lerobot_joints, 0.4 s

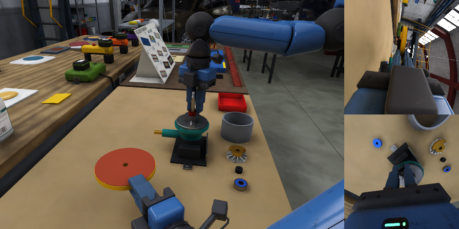R joints -15 15 80 0 -96 -61, 517 -98 122, 0 0 -100, -97 24 0, 18. L joints 29 9 39 107 -72 -45, 523 230 95, 80 -59 0, 0 0 100, 10. Torso joints 845. Base. Camera 336 523 416, 34 -83 -44, -92 -39 1
{"right_j1.pos": -15.0, "right_j2.pos": 15.5, "right_j3.pos": 80.4, "right_j4.pos": 0.1, "right_j5.pos": -95.8, "right_j6.pos": -61.0, "right_grip.pos": 19, "left_j1.pos": 29.1, "left_j2.pos": 8.7, "left_j3.pos": 38.9, "left_j4.pos": 107.1, "left_j5.pos": -72.3, "left_j6.pos": -45.0, "left_grip.pos": 11, "t1.pos": 845.0, "forward.pos": 0.0, "left.pos": 0.0, "turn_left.pos": 0.0}

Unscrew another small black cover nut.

{"right_j1.pos": -15.1, "right_j2.pos": 16.9, "right_j3.pos": 78.3, "right_j4.pos": 0.1, "right_j5.pos": -95.3, "right_j6.pos": -112.6, "right_grip.pos": 13, "left_j1.pos": 29.2, "left_j2.pos": 8.7, "left_j3.pos": 38.9, "left_j4.pos": 107.3, "left_j5.pos": -72.4, "left_j6.pos": -45.1, "left_grip.pos": 0, "t1.pos": 845.0, "forward.pos": -0.1, "left.pos": 0.1, "turn_left.pos": 0.0}
